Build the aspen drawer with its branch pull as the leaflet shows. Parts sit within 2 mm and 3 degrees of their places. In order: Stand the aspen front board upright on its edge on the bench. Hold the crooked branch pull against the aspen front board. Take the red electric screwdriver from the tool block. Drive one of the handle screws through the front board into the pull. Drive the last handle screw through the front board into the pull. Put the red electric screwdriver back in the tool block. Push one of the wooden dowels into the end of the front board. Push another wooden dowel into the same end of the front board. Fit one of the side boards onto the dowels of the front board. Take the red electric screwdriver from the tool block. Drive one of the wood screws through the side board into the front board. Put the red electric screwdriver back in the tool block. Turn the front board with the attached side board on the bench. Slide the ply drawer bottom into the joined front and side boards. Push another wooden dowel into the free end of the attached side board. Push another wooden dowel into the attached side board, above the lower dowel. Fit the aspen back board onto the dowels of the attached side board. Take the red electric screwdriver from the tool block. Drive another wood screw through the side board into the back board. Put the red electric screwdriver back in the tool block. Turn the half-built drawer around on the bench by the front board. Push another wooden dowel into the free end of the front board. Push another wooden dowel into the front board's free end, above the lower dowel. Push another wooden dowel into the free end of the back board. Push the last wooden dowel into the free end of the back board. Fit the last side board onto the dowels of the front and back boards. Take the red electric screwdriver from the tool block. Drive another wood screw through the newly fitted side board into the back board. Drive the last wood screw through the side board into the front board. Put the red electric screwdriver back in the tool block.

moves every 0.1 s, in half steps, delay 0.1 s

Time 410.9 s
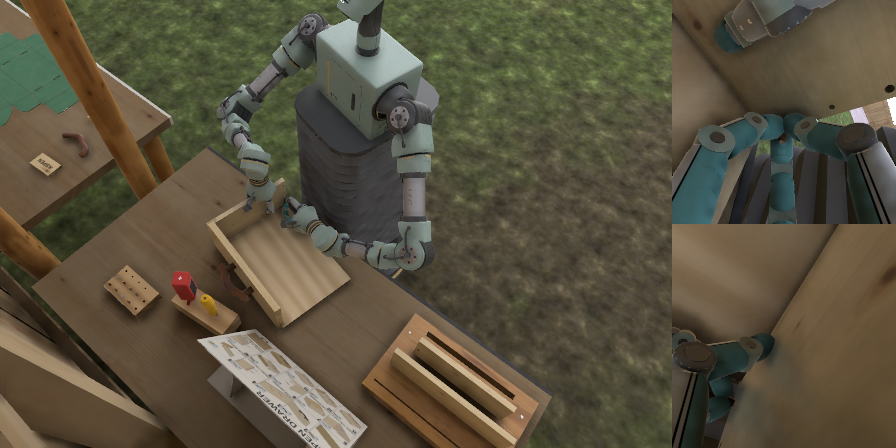C559 R441829470500600499438501578008t500484645i504509640m495509641e416787534 L459830475441524577485403519001t500508645i505495645m492493646e553787406

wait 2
Ri468475458m533475457 L499498502t499494498i493504496m511510493
Ri469475458m532475457
Lt500497499i496502498m506506497
Ri468475458 Lt500500499i499500500m501500500
Rm533475457 Lt500502500i501499500m499499500
Lt500503499i502499499m498499499
Lt500503500i503499499m497499499
Ri467475458
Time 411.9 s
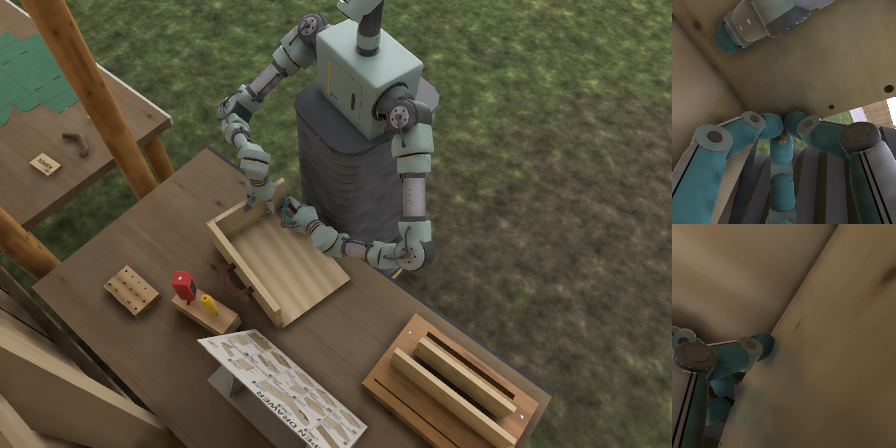C559 R441829470501600499438501578008t500484645i504509640m495509641e416787534 L459830475441524577485403519005t500510645i507494645m490492647e553787406

Rm534475457
Lt500502500i503499501m500501500
Lt500502500i503499501m500501500
L499498502t500502501
L502498501t500502501i502500501m499501500
L505500496
L511502491
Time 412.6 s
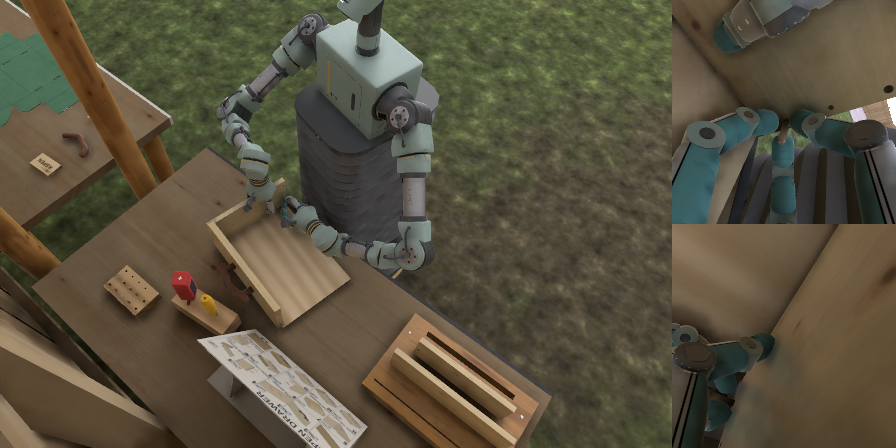C559 R441829470501600499438501578008t500484645i504509640m495509641e416787534 L460830475441524577485403519012t500514646i512493646m488492646e553787406

L514504488
L515506486
L511506488
L507504493
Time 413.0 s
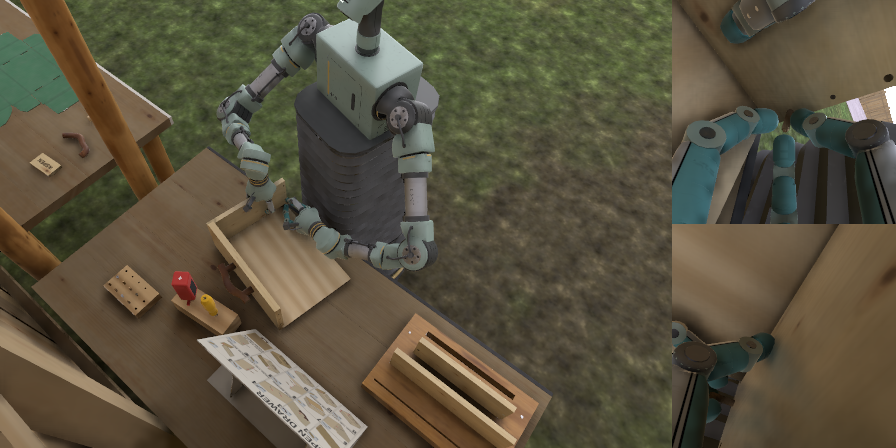C559 R441829470501600499438501578008t500484645i504509640m495509641e416787534 L462831474441525577485403519013t500514646i512493646m487493646e555787406

hold
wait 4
L498500499
hold
hold
